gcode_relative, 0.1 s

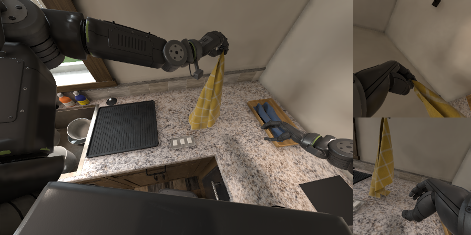R 403 -352 1152, 16 54 -83, 96 9 25, 35, tips 13 16 105, 18 63 105, 3 64 106, -10 64 102, -23 65 91. L 566 -114 1396, 49 -62 -62, -36 51 -78, 0, tips 11 -49 97, 18 -45 104, 3 -45 104, -10 -41 102, -23 -43 92. Base. Head 6 54. Camera 126 5 1603, 58 6 -81, 10 -100 0

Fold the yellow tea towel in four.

T1 G91 G1 X0.0 Y0.0 Z0.0 A0.0 B0.0 C0.0 S35.1
